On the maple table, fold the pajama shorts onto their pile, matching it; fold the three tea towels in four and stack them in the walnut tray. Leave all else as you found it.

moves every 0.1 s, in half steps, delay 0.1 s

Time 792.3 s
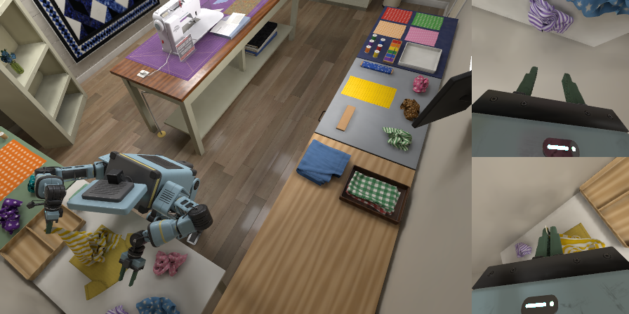C555 R248796355465565433435535568003e213794435 L344831303466550420592500461050e436792368

R516426497479494505500e513488494
R515432496480494503500e510496488
R513438492480494501500
R513438490480494499500
R516436487477494498500e510500484
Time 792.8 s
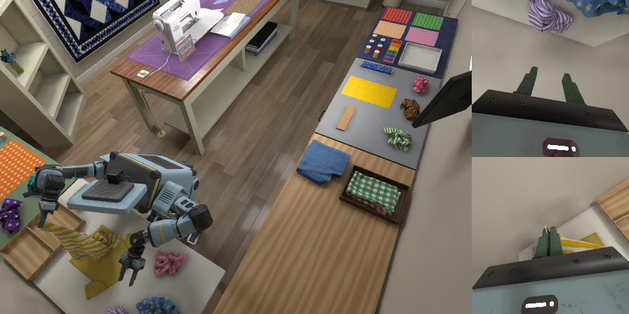C555 R252777354467550420431545557003e217791435 L344831303466550420592500461050e436792368

R518434485477492496500e511504478
R518434483475490496500e509506480
R518432485475490494500e511508478
R518434485475490494500e512510474
R518438485475490494500e513512470
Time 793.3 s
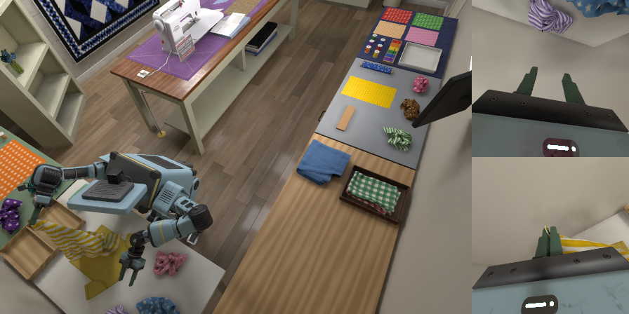C555 R257761350475534410429557542003e219792430 L344831303466550420592500461050e436792368

R516442485475492494500e510510476
R514446486477492494500
R515454490481492495500
R511464492485494494500
R507474495489496496500
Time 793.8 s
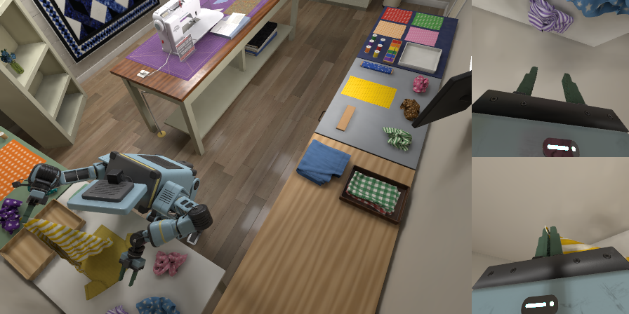C555 R261746347483516403430568523003e222793424 L344831303466550420592500461050e436792368

R505484495491496497500
R504492497
hold
hold
hold
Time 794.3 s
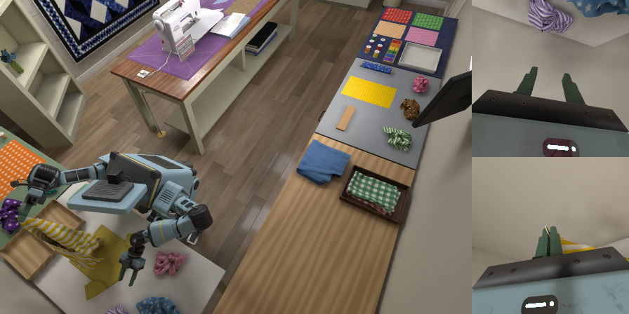C555 R262742346486510401431571517003e223793424 L344831303466550420592500461050e436792368

R500498500 L500498500
R500490502e504492497 L500490500e496480511
R501474504e505482495 L500474502e491452522
R501458506e509470494 L501458504e488432528
R501448504498500500500e512460496 L500448502e487426530
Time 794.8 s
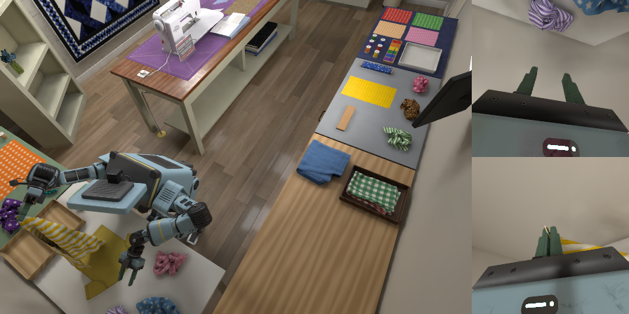C555 R262739346486510401431570517003e224791423 L344828303466550420592500461050e435788370

R500448502e512460498 L502448500500500500500e486430529
R500456500e508462499 L502456500e489440520
R500458500e506462501 L500460500e490444516
R500458498e506462501 L500460500e488444516
R500458498e508462499 L500460500e486442516
